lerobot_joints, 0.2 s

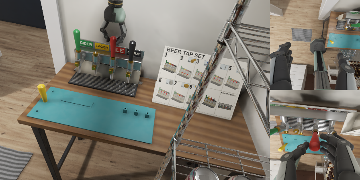R joints 109 32 -135 66 -64 29 -156, 647 -363 286, -1 0 -100, 17 -99 -1, 30, tips 0 -25 145, 23 22 146, 0 22 147, -23 21 146. L joints 143 19 -128 93 -72 48 -115, 537 145 543, 0 0 -100, 0 -100 0, 126, tips 0 76 145, 23 -74 147, 0 -74 147, -23 -74 147. Torso joints 898. Base. Camera -111 -552 671, 75 5 -66, 17 -98 12
{"right_j1.pos": 108.8, "right_j2.pos": 32.0, "right_j3.pos": -135.1, "right_j4.pos": 65.6, "right_j5.pos": -64.2, "right_j6.pos": 28.9, "right_j7.pos": -155.8, "right_grip.pos": 24, "right_thumb_x.pos": 0.0, "right_thumb_y.pos": -25.1, "right_thumb_z.pos": 145.1, "right_index_x.pos": 23.0, "right_index_y.pos": 22.5, "right_index_z.pos": 146.4, "right_middle_x.pos": 0.0, "right_middle_y.pos": 22.2, "right_middle_z.pos": 146.8, "right_ring_x.pos": -23.0, "right_ring_y.pos": 21.2, "right_ring_z.pos": 146.3, "left_j1.pos": 143.2, "left_j2.pos": 19.0, "left_j3.pos": -128.0, "left_j4.pos": 93.3, "left_j5.pos": -71.9, "left_j6.pos": 48.1, "left_j7.pos": -115.0, "left_grip.pos": 100, "left_thumb_x.pos": 0.0, "left_thumb_y.pos": 75.7, "left_thumb_z.pos": 144.9, "left_index_x.pos": 23.0, "left_index_y.pos": -74.0, "left_index_z.pos": 146.6, "left_middle_x.pos": 0.0, "left_middle_y.pos": -74.0, "left_middle_z.pos": 146.6, "left_ring_x.pos": -23.0, "left_ring_y.pos": -74.0, "left_ring_z.pos": 146.6, "t1.pos": 897.9, "forward.pos": 0.0, "left.pos": 0.0, "turn_left.pos": 0.0}

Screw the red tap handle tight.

{"right_j1.pos": 108.3, "right_j2.pos": 32.1, "right_j3.pos": -134.2, "right_j4.pos": 65.1, "right_j5.pos": -64.9, "right_j6.pos": 28.5, "right_j7.pos": -152.4, "right_grip.pos": 11, "right_thumb_x.pos": 0.0, "right_thumb_y.pos": -24.1, "right_thumb_z.pos": 145.1, "right_index_x.pos": 23.0, "right_index_y.pos": 18.7, "right_index_z.pos": 146.4, "right_middle_x.pos": 0.0, "right_middle_y.pos": 22.3, "right_middle_z.pos": 145.8, "right_ring_x.pos": -23.0, "right_ring_y.pos": 17.2, "right_ring_z.pos": 146.3, "left_j1.pos": 143.2, "left_j2.pos": 19.0, "left_j3.pos": -128.0, "left_j4.pos": 93.3, "left_j5.pos": -71.9, "left_j6.pos": 48.1, "left_j7.pos": -115.0, "left_grip.pos": 100, "left_thumb_x.pos": 0.0, "left_thumb_y.pos": 75.7, "left_thumb_z.pos": 144.9, "left_index_x.pos": 23.0, "left_index_y.pos": -74.0, "left_index_z.pos": 146.6, "left_middle_x.pos": 0.0, "left_middle_y.pos": -74.0, "left_middle_z.pos": 146.6, "left_ring_x.pos": -23.0, "left_ring_y.pos": -74.0, "left_ring_z.pos": 146.6, "t1.pos": 897.8, "forward.pos": 0.1, "left.pos": 0.0, "turn_left.pos": 0.0}
